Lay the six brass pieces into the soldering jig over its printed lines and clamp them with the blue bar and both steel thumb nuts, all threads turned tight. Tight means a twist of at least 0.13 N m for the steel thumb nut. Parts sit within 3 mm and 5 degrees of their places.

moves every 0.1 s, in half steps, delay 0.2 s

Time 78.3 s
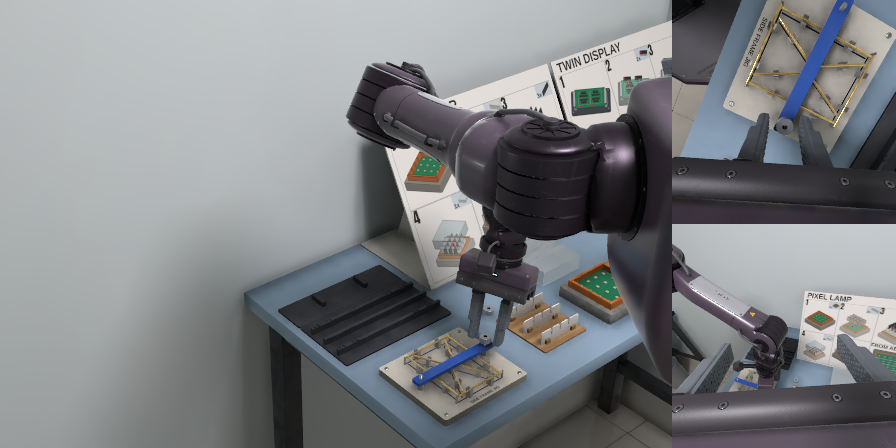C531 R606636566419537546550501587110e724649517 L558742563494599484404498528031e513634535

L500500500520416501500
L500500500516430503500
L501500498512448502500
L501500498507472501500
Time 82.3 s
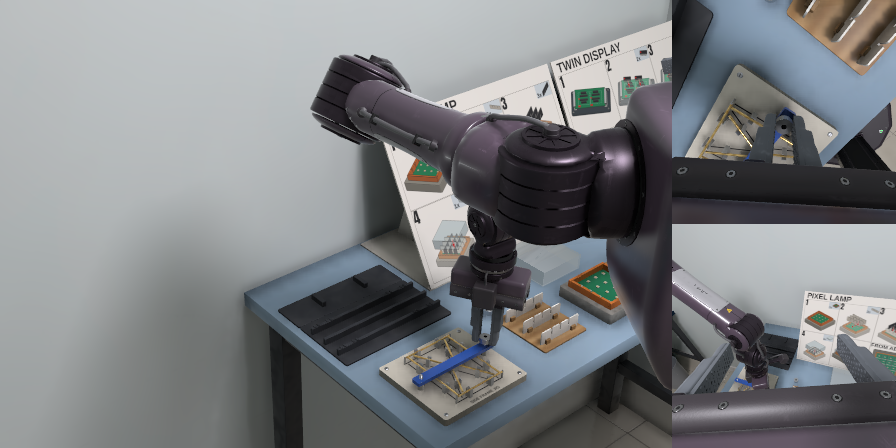C531 R606636566419537546550502587110e723650518 L558742563500600500577500436017e507628532

Re497504500 L500500497500608500500e500506500
L500500497499608502500e500506500
L500500497500608500500
L500500497500608500500
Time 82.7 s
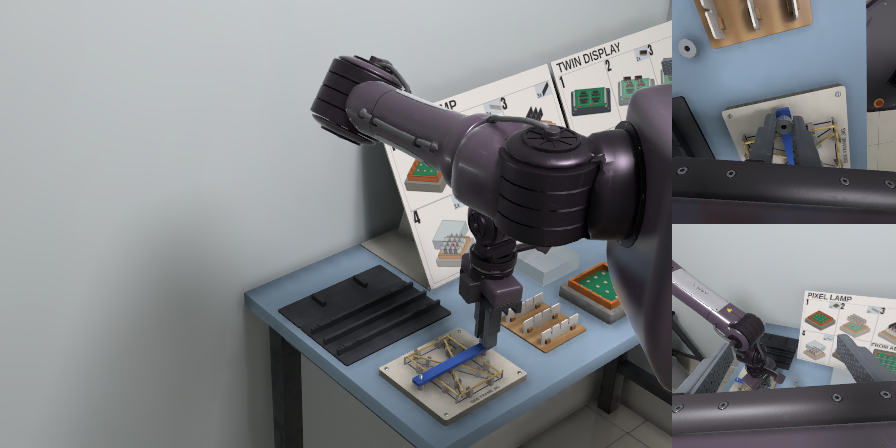C531 R606636566419537546550501587110e723649518 L558742563500600500504500400017e508628532

L498500499499600502510
L498500499499560502509
L498500499500520500500
hold
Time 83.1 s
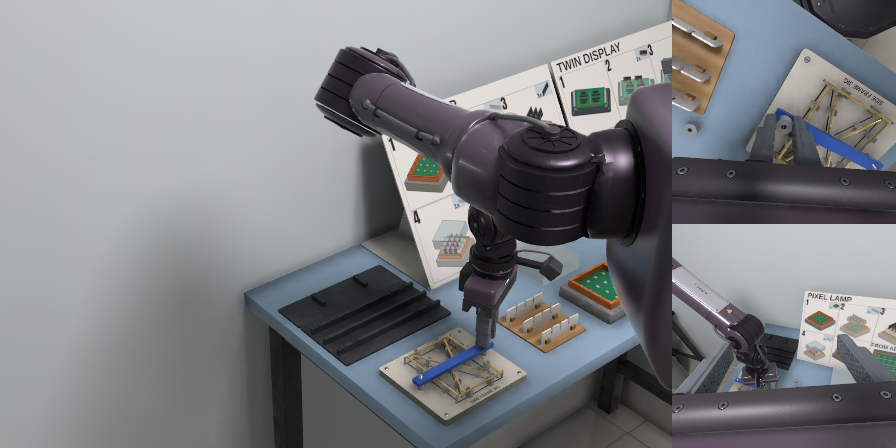C531 R606636565419537546550501587110e723650518 L558742563500600500442500418017e510625534

hold
hold
hold
hold
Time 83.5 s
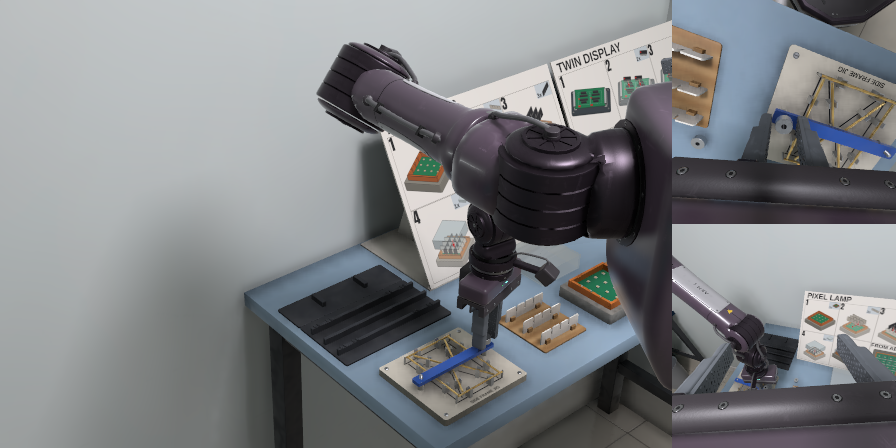C531 R606636566419537546550502587110e723650518 L558743563500600500439500421026e510625534

hold
hold
hold
L500502497
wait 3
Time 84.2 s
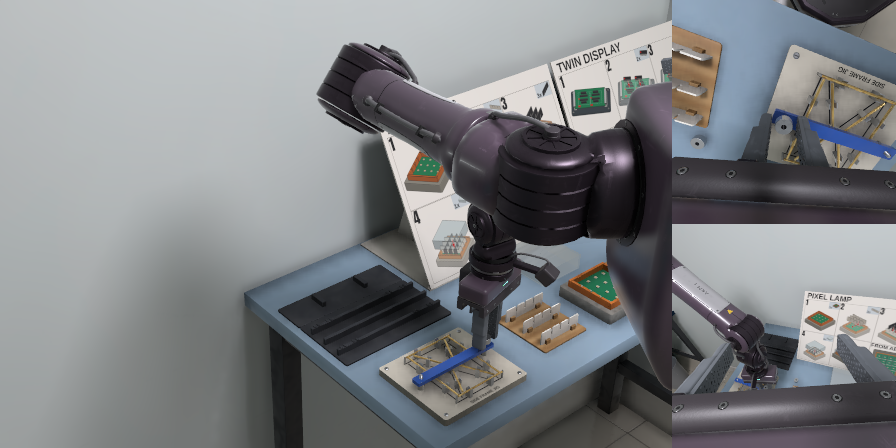C531 R606636566419537546550502587110e723650518 L558743563500600500439500421026e510625534

L500498500500454500500
L500498500500408500500
L500498497500392500500
L500496497500392500500
L500496497500392500500
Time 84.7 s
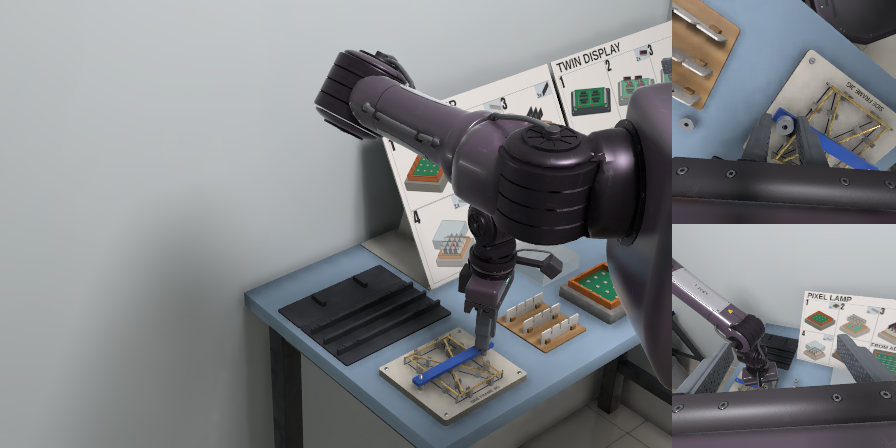C531 R606636566419537546550502587110e723650518 L558743563500600500491500400026e508629532

L500498497503392500500e493516492
L501498498502392501500
L501498498500392500500
L498500499500394500500
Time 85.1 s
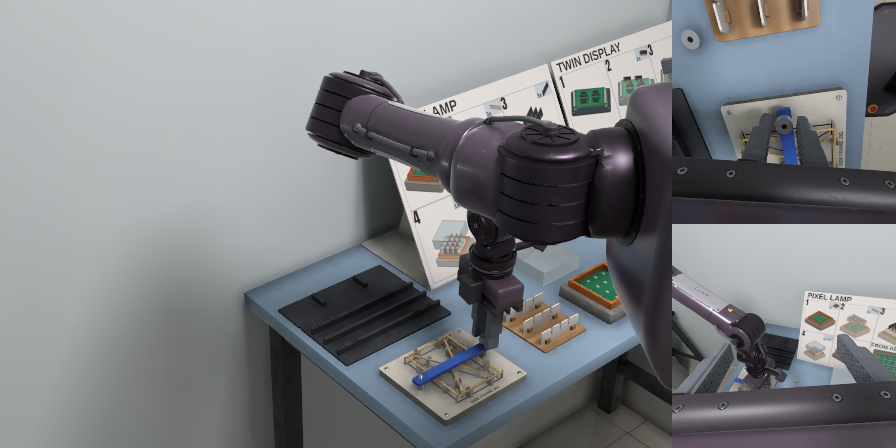C531 R606636566419537546550501587110e723649518 L558742563500600500560500420026e506633530

L498500499500394500500
L501498498503392500500
L500498497502392501500
L500500497500394500500e501518496
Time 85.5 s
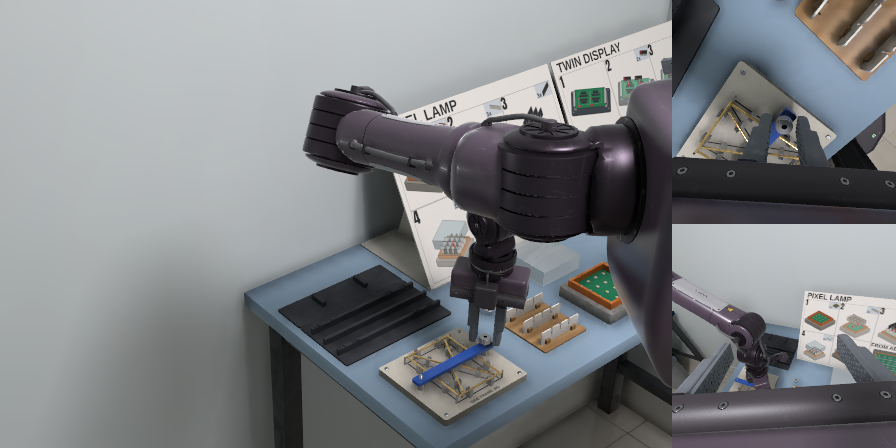C531 R606636566419537546550502587110e723649518 L558742563500600500600500500026e504639527

L501500498500392500500
L501498498500392500500
L500498497500394500500
L500500497500394500500e501514496
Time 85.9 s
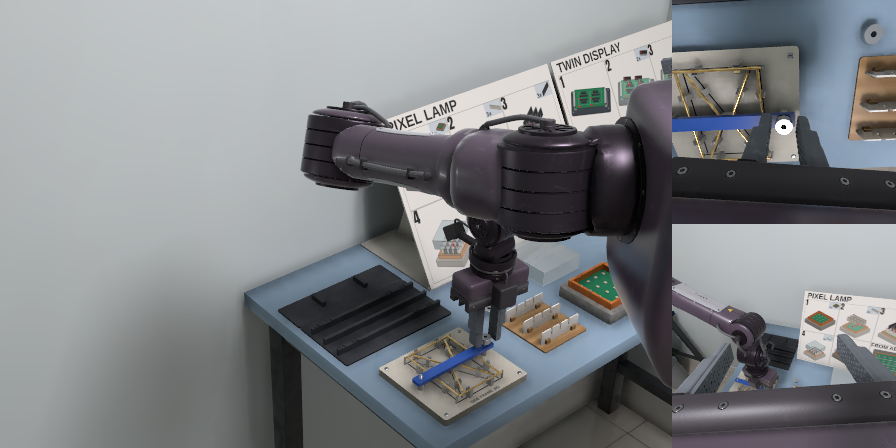C531 R606636566419537546550502587110e723649518 L558742563500600500574500567026e503643525

L500500497500392500500
L500498500502392501500
L498498499502392501500
L501498498500392500500
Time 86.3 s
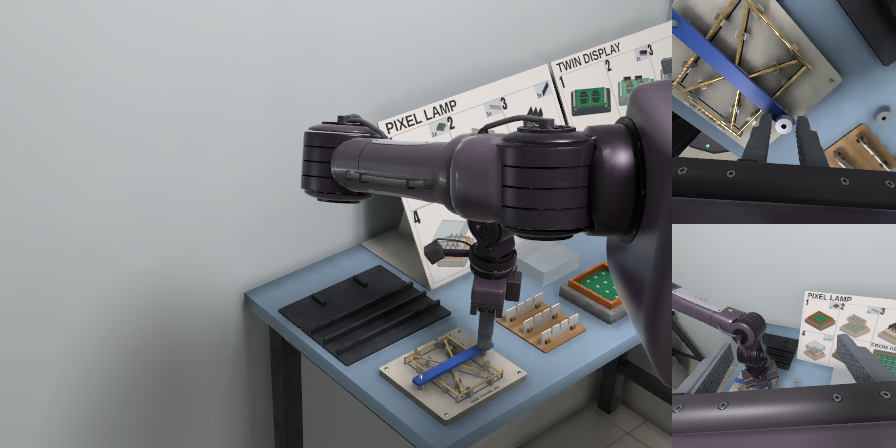C531 R606636566419537546550501587110e723649518 L558742563500600500491500600026e503646523

L500500497500392500500e503512497
L500500497500392500500
L501498498501394498500e503506500
L500498497500394500500e502498504
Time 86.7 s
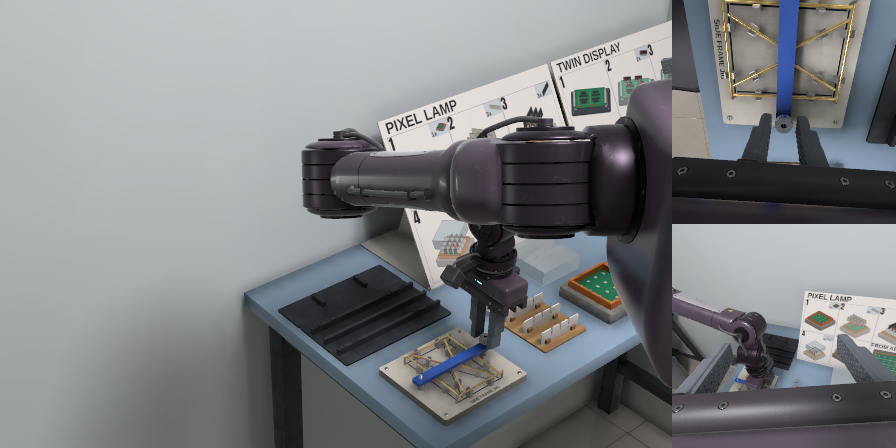C531 R606636566419537546550502587110e723649518 L558742563500600500420500560026e503650522

L498498499500392500500
L501500498500392500500
L500500497500400500500
L500498497500438500500
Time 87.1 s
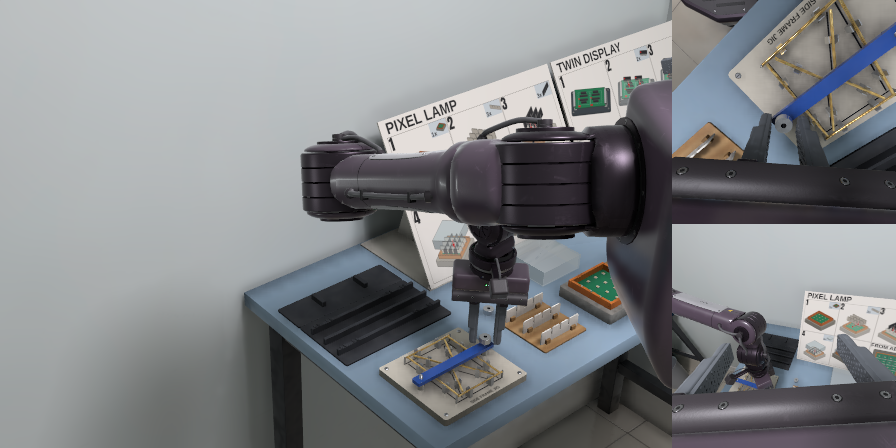C531 R606636566419537546550502587110e723649518 L558742563500600500400500491026e503651521

hold
hold
L501498498500500500475
hold
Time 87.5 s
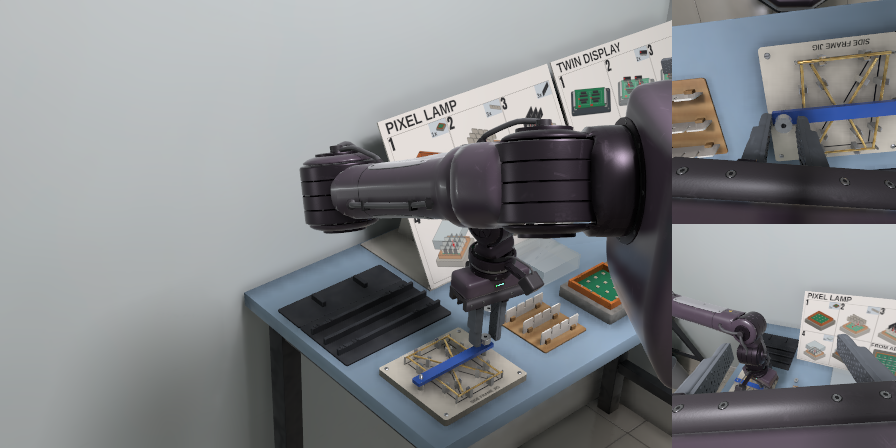C531 R606636566419537546550501587110e723649518 L558742563500600500411500455026e503653520

hold
hold
hold
hold
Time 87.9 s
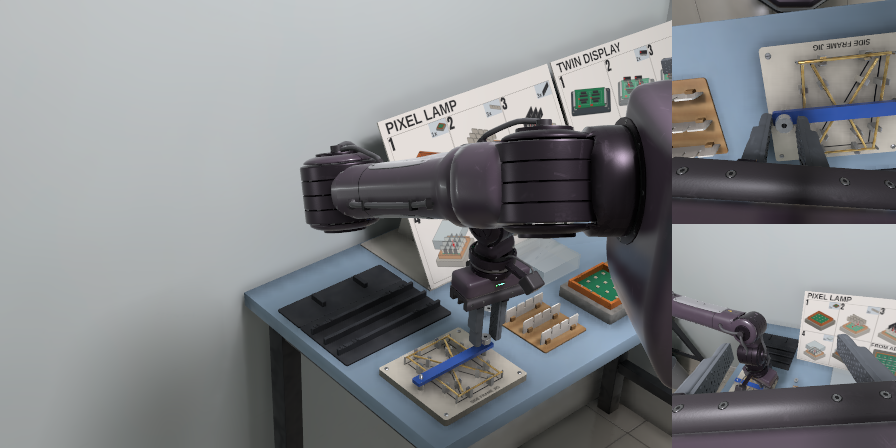C531 R606636566419537546550502587110e723649518 L558742563500600500411500455024e503653520

L501500498503508500500e501490506
L501500498502546501500
L501500498500586500500
L500500497498604499500
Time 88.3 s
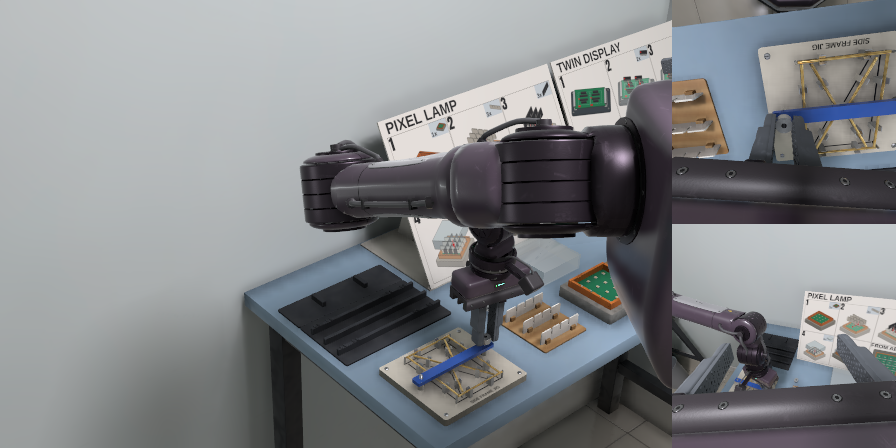C531 R606636565419537546550501587110e723649518 L558742563499600500405500470016e503651521

L500500497500608500500
L500500497500608500500
L500500497500608500500e504480514
L500498497500608500500
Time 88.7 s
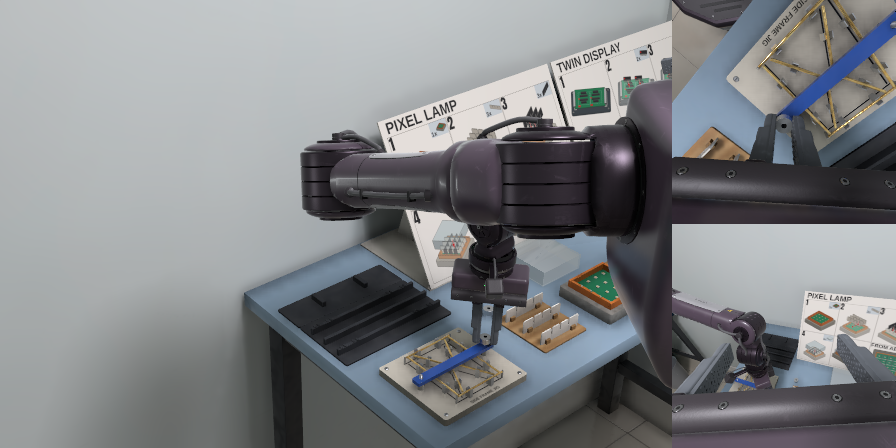C531 R606636566419537546550502587110e723649518 L558742563500600500413500549016e502648522

L498498499499608502500
L498498499500608503500
L498498499502608501500
L498498499500606500500
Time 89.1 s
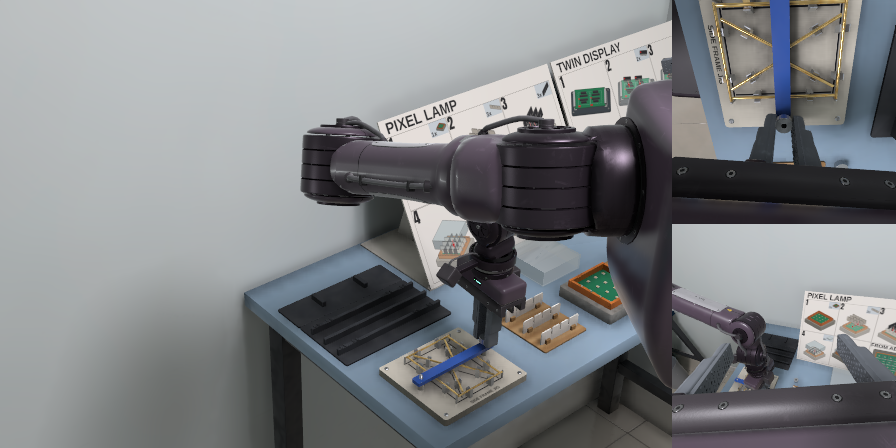C531 R606636566419537546550502587110e723649518 L558742563500600500468500595016e503644524

L498498499500606500500e506478512
L498498499500608500500
L500498500500608500500
L500498500500608500500
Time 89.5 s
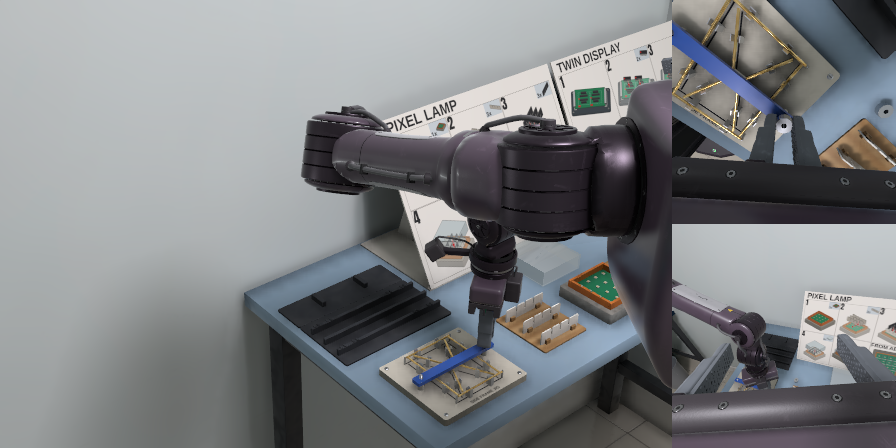C531 R606636566419537546550501587110e723649518 L558742563500600500548500588016e503640526

L500498500500608500500e506476512
L500498500500608500500
L500498500500608500500
L500498500500608500500
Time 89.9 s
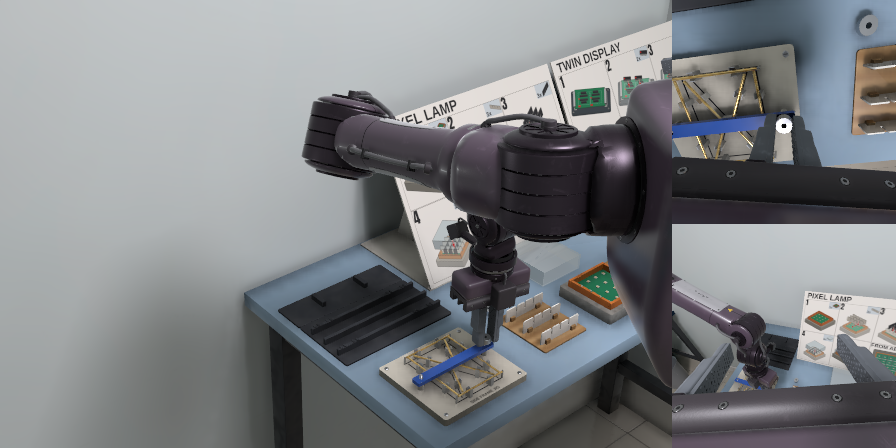C531 R606636565419537546550501587110e723649518 L558742563500600500597500523016e505636528

L500498500500606500500
L500498500501608498500e514476514
L500498500501608498500
L500498500500608500500
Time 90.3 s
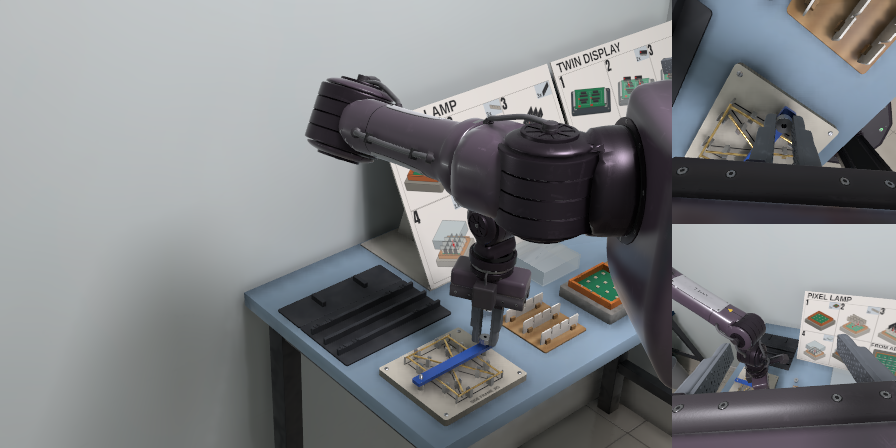C531 R606636566419537546550501587110e723649518 L558742563500600500583500444016e506631531

L500498500500608500500e512490510
L500498500500608500500
L500498500500608500500e502502501
L501498498500606500500
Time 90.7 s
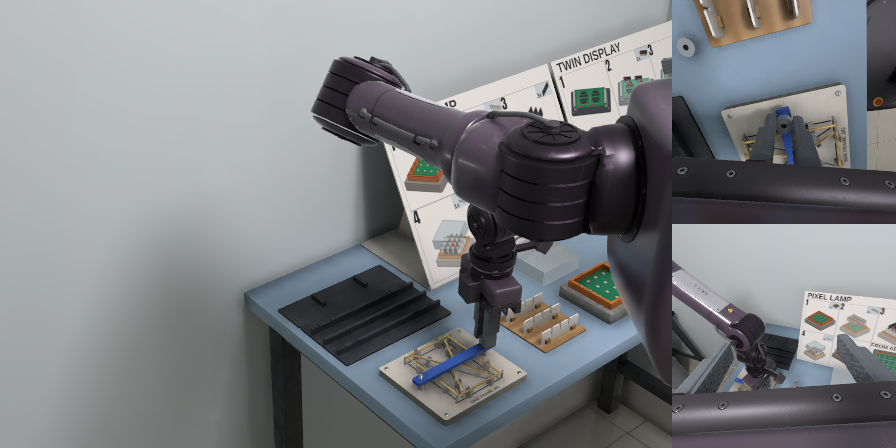C531 R606636566419537546550502587110e724649517 L558742563500600500514500401016e508627533

L501498498500600500510
L501498498500562500500
L501498498500520500500
hold
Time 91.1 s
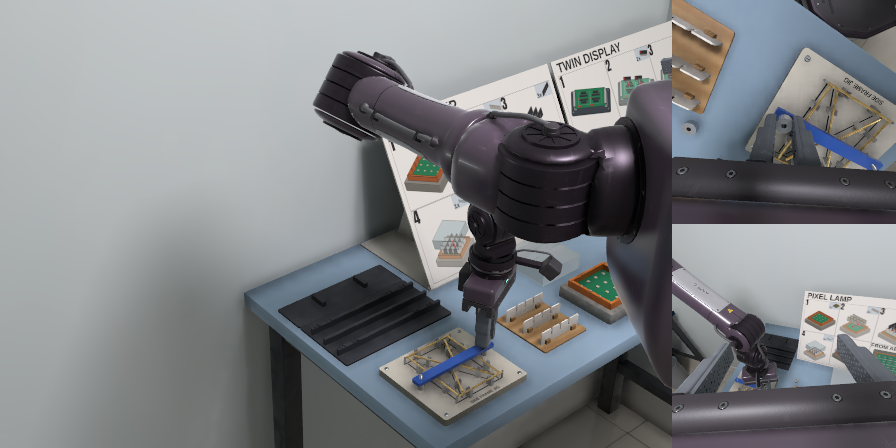C531 R606636566419537546550501587110e723649518 L558743563500600500442500418016e509626533

hold
hold
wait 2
L500498497500454500500
L500500497501408498500
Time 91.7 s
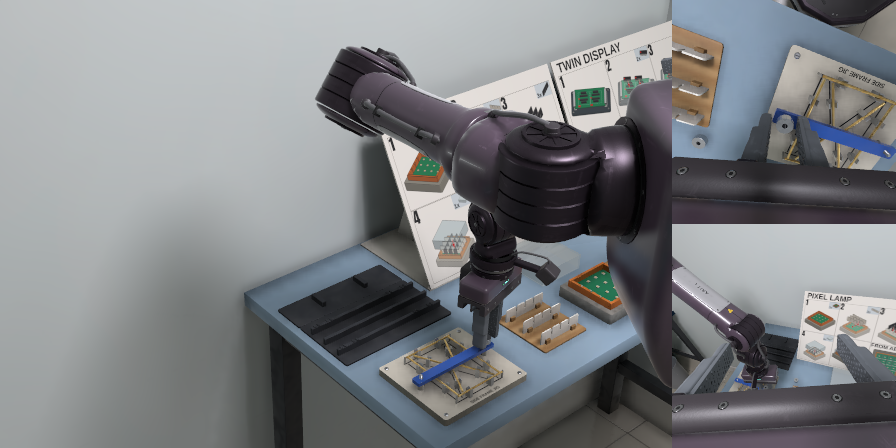C531 R606636566419537546550502587110e723649518 L558742563500600500439500420026e509626533

L497500497500394500500
L498500499500394500500
L500500497502392501500
L500500497502392501500
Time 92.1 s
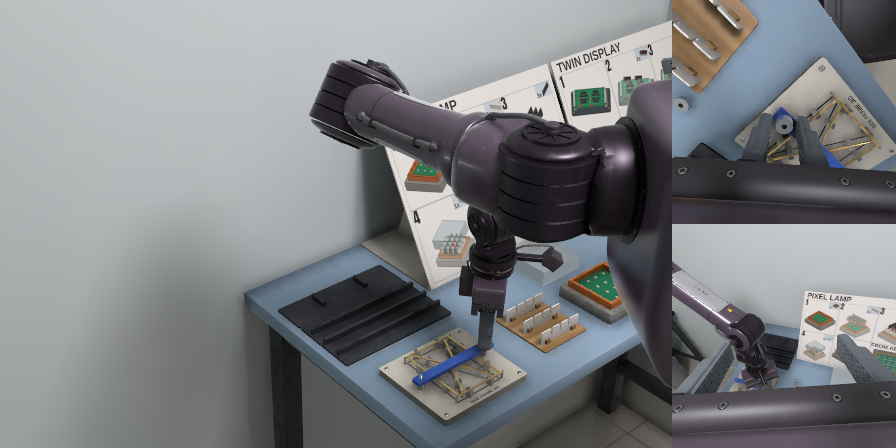C531 R606636566419537546550501587110e723649518 L558743563500600500511500401026e506631531

L500498497500392500500
L500498497501392498500
L500500497501394498500e498518493
L500500497500394500500
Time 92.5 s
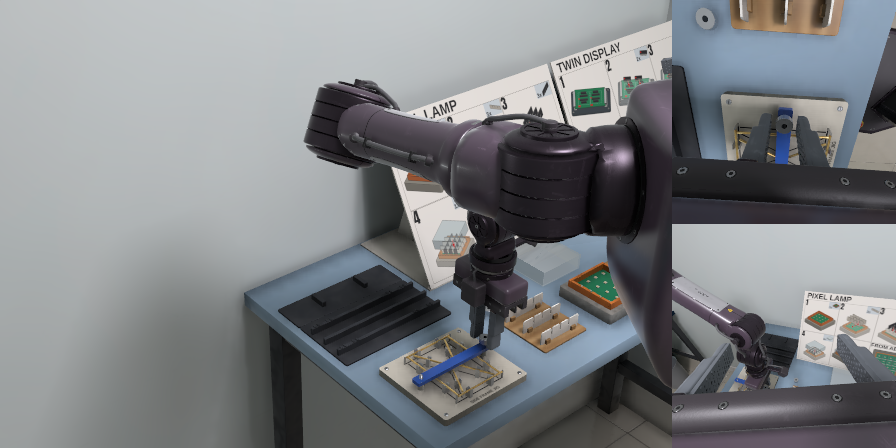C531 R606636566419537546550502587110e723649518 L558742563500600500581500442026e504637528

L500498500500392500500
L501500498500392500500
L500500497500392500500
L500498497500392500500e503516497
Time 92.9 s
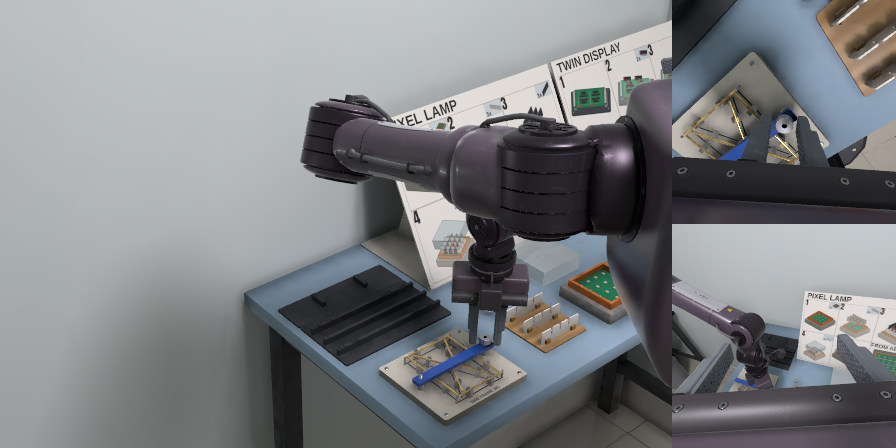C531 R606636566419537546550501587110e723649517 L558743563500600500599500511026e503641526

L500498497502392501500
L501498498502394501500
L501498498500394500500
L500500500500392500500
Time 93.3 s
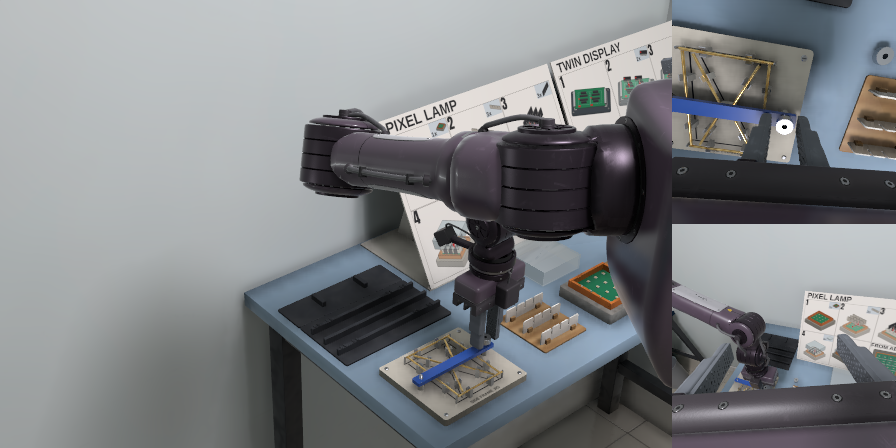C531 R606636566419537546550502587110e723649518 L558743563500600501559500581026e503645524

L500500497500392500500e503514497
L500498497500392500500
L498498499500392500500
L500500497500392500500
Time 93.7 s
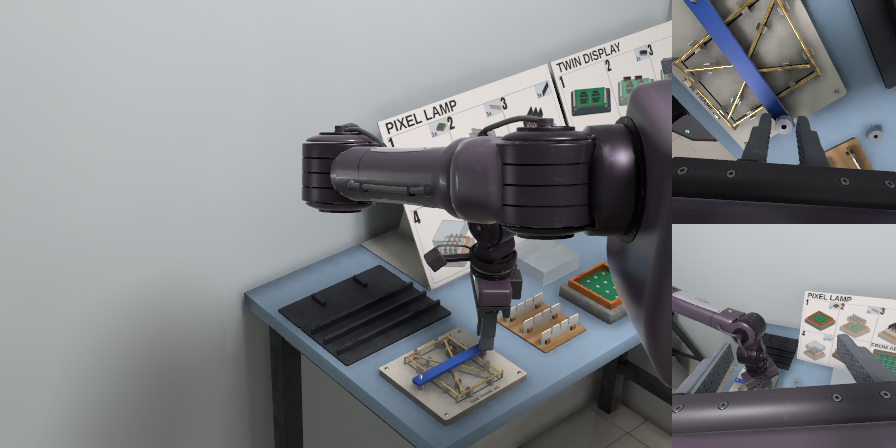C531 R606636566419537546550502587110e723649518 L558743563500600500480500598026e502648522

L501500498500394500500e502502501
L501498498500394500500e503496505
L500498500502392501500
L500500497500392500500
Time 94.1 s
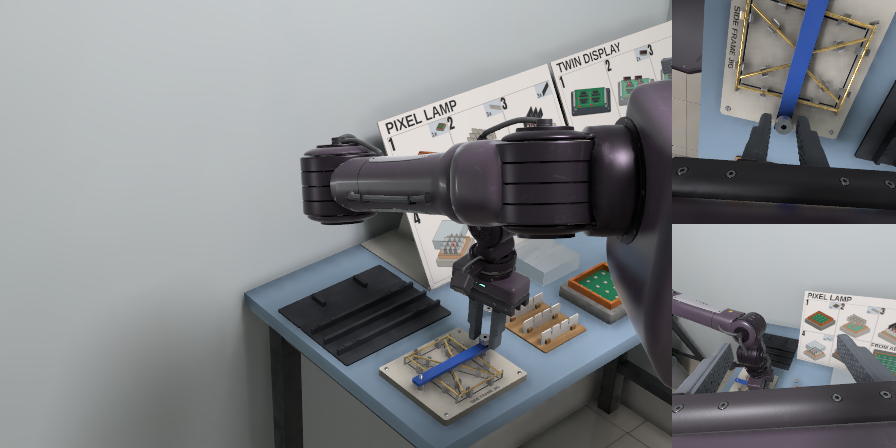C531 R606636566419537546550501587110e723649518 L558743563500600500409500542026e503650522

L500498497501392498500e501510496
L500498497500400500500
L500498497500440500500
L501500498500480500500
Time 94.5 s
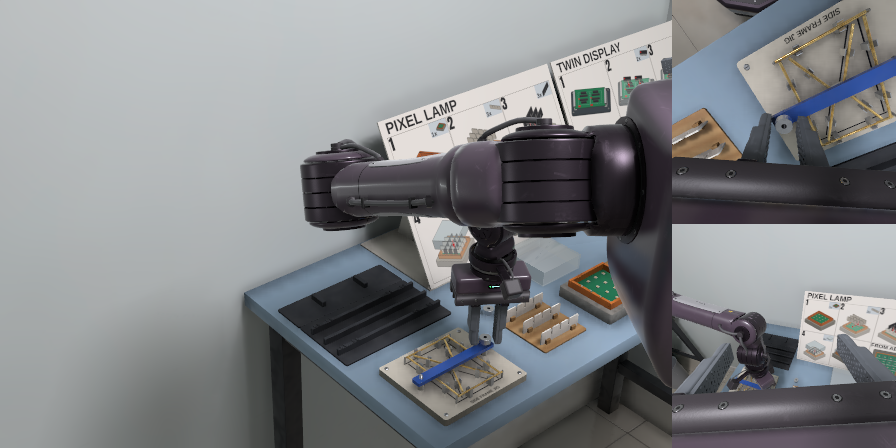C531 R606636566419537546550502587110e723649518 L558743563500600500404500472026e503653520

hold
L501498498500500500474
hold
hold
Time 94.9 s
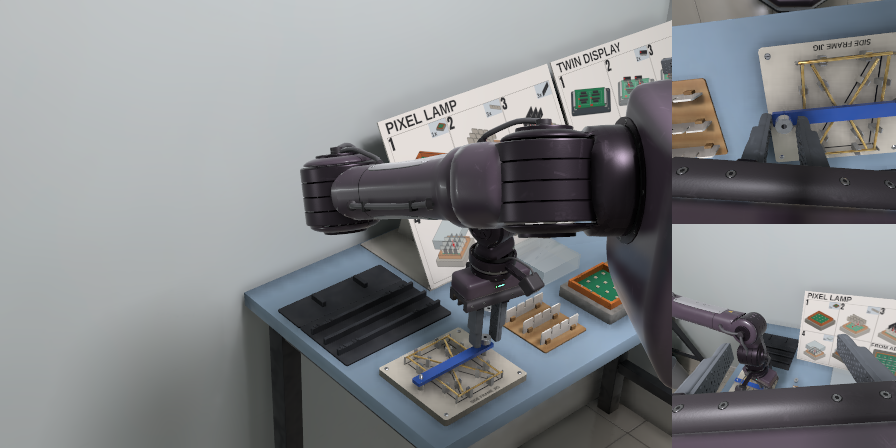C531 R606636566419537546550502587110e723649518 L558743563500600500411500455026e503653520

hold
hold
hold
L500498497501508498500
L500498497500546500500
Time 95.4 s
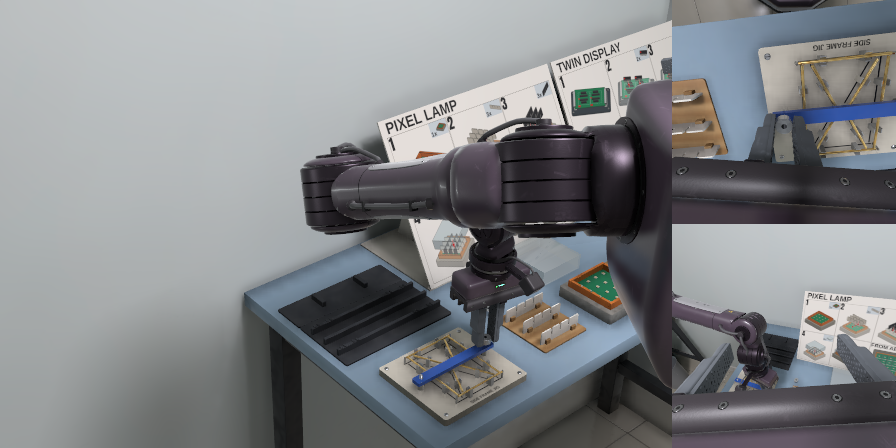C531 R606636566419537546550501587110e723649518 L558743563500600500411500455017e503653520

L500498497500588500500
L500498497500604500500
L500498497500606500500e503482513
L500498497500608500500
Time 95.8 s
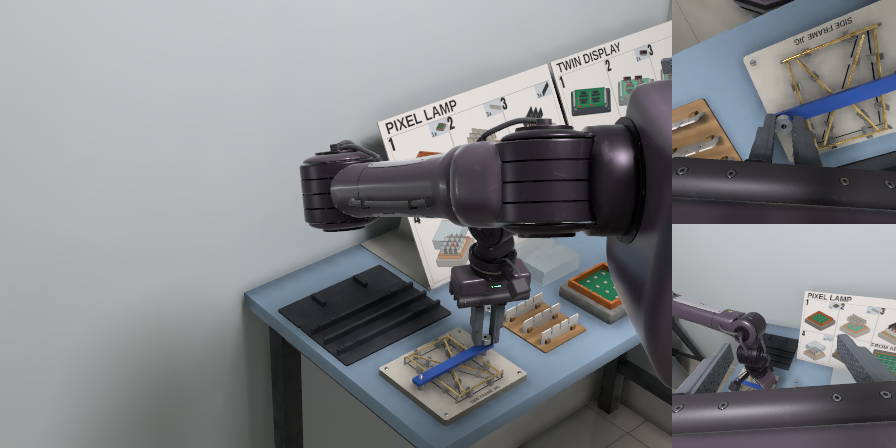C531 R606636566419537546550502587110e723649518 L558743563500600500400500499017e502651521

L500498497500608500500
L500498497500608500500
L500498497500608500500e503480513
L500498497500608500500
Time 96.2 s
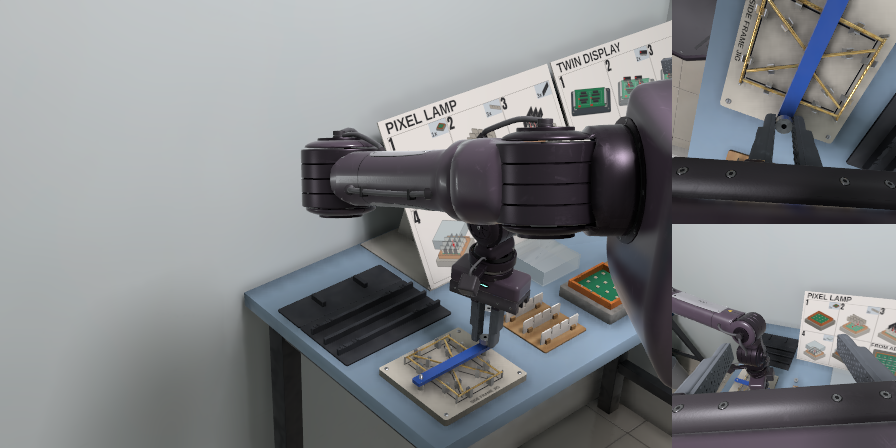C531 R606636566419537546550502587110e723649518 L558743563500600500432500573017e502648522

L500498497500606500500
L498498499500606500500
L498498499500608500500
L498498499500608500500e507478513
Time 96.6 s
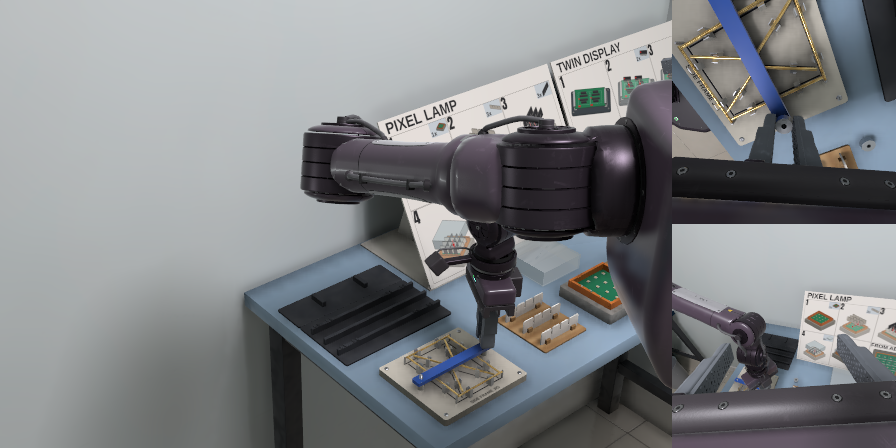C531 R606636566419537546550502587110e723649518 L558743563500600500508500600017e503644524

L498498499502608501500
L498498499502608501500
L498498499500608500500
L500498497500608500500
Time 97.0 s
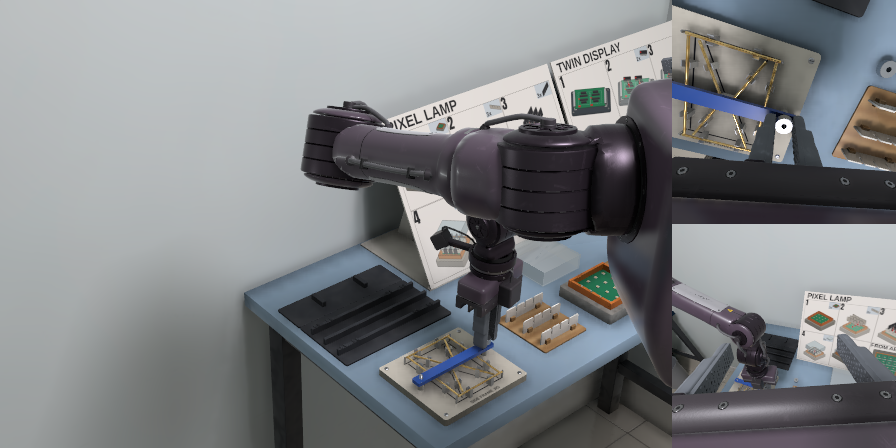C531 R607636566419537546550502587110e723649517 L558743563500600500585500552017e503640526

L498498499500608500500e507476513
L498498499500608500500
L498498499500608500500
L498498499500608500500
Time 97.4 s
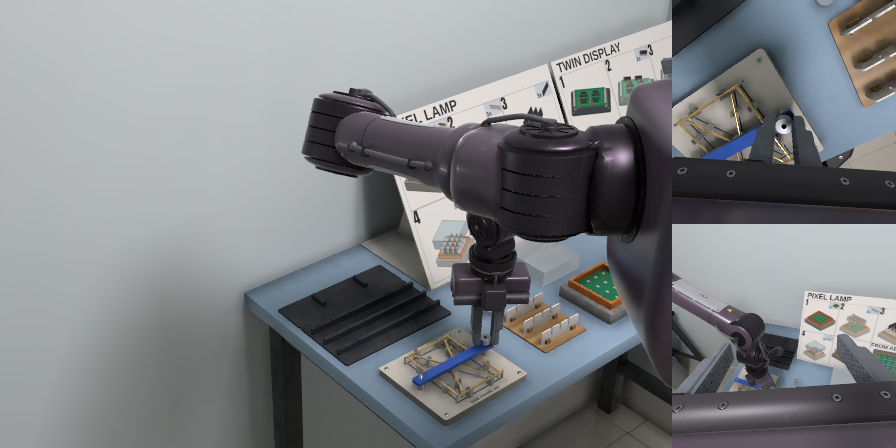C531 R606636565419537546550502587110e723650518 L558743563500600500598500482017e505635529

L500498497500606500500
L500498497500606500500e516474515
L500498497500608500500
L500498497500608500500e512488510
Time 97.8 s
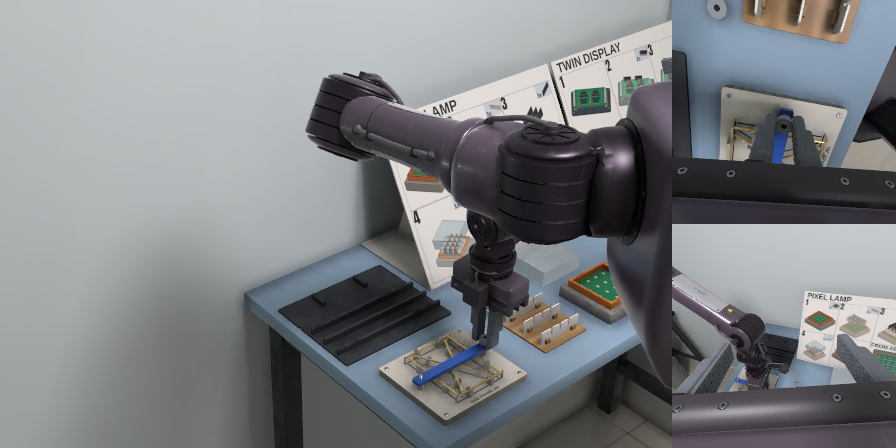C531 R606636566419537546550502587110e723649518 L558743563500600500544500410017e507630531

L500498497500608500500e506496505
L500498497500608500500
L500498497500600500510
L500498497500562500509
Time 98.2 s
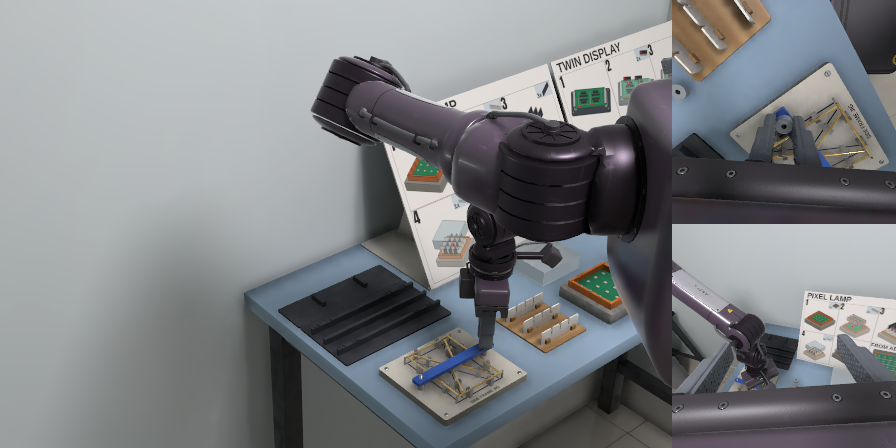C531 R606636566419537546550502587110e723649518 L558743563500600500463500407017e508627533

L500498497500520500500
hold
L498498499
hold
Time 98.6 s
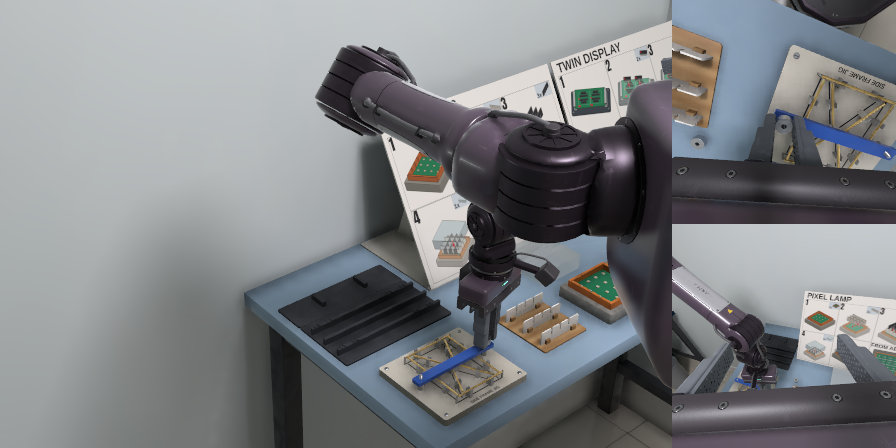C531 R606636566419537546550502587110e723649518 L558743563500600500439500421027e509625533

hold
hold
L501498498500454500500
L501498498500408500500
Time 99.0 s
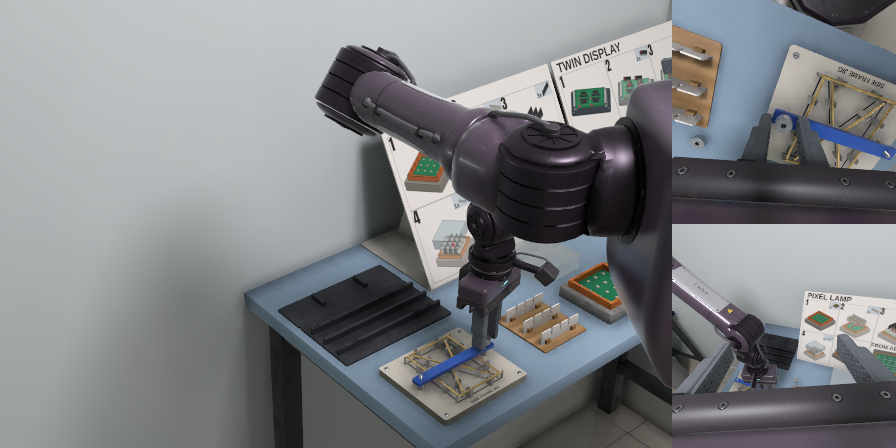C531 R606636566419537546550502587110e723649518 L558743563500600500439500420026e509625533

L500500497502394501500
L500500497502392501500
L500500497500392500500
L500500500500392500500
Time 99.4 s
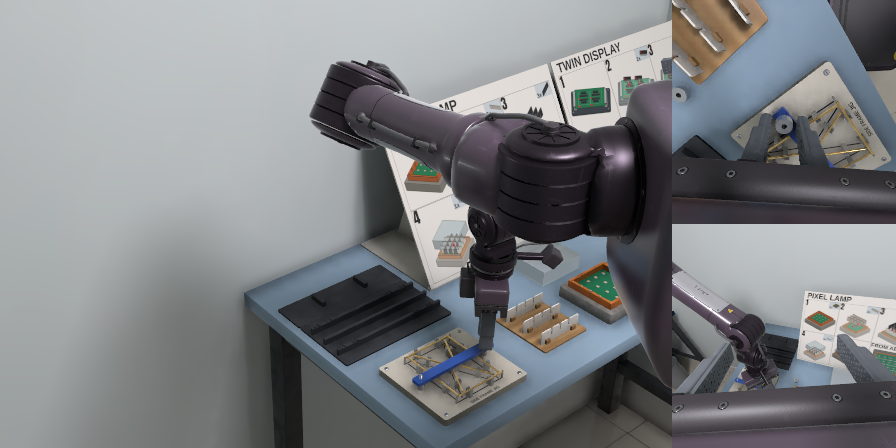C531 R606636566419537546550502587110e723649518 L558743563500600500511500401026e507631531

L501498498501392498500e493516492
L500498497503392500500
L501498498502394501500
L500500497500394500500
